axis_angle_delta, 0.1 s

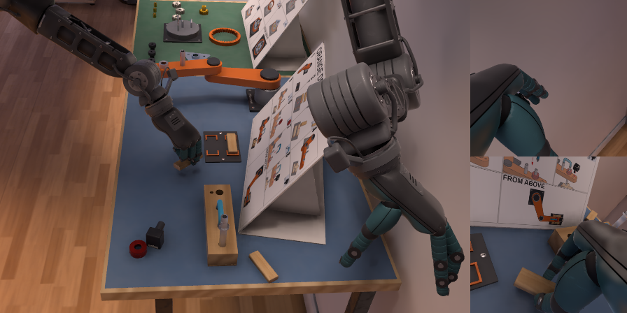R 21 2 812, -8 12 -99, 75 66 2, 10, tips 15 28 124, 15 61 125, 6 45 62, -11 42 56. L 585 240 1116, 26 -9 -96, -37 -93 -1, 96, tips 15 12 123, 21 -106 124, 4 -106 125, -13 -107 122. Camera 957 -28 1628, -75 11 -65, 9 99 7

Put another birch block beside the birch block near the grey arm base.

right position: -2.0 1.3 0.0; rotation: -0.06 -0.08 0.99 9.6; gripper: 0.0; thumb: 0.2 1.9 -0.6; index: 0.3 -1.7 -0.6; middle: 0.0 0.0 0.0; ring: 0.0 0.0 0.0
left position: 0.0 0.0 0.0
